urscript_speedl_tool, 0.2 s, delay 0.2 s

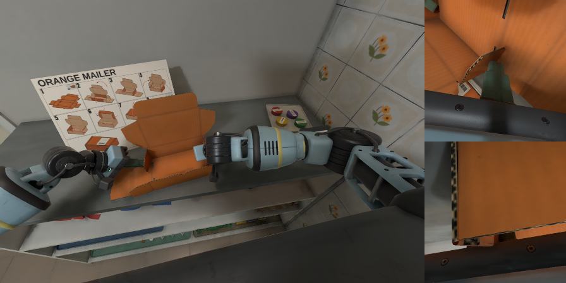R -21 484 389, -19 76 62, -95 1 -30, 9. L -251 476 320, 56 70 44, -68 69 -23, 0. Base. Head -12 48. Camera 507, 0 75 67, 100 0 0

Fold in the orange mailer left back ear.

speedl(in_tool([0.000, 0.000, 0.000, 0.00, 0.00, 0.00]), a=5) # right
rq_move(255) # right
speedl(in_tool([0.009, -0.079, 0.055, -0.41, -0.20, 0.12]), a=5) # left
rq_move(254) # left
set_base([0.000, 0.000, 0.00])
set_head([0.00, 0.00])
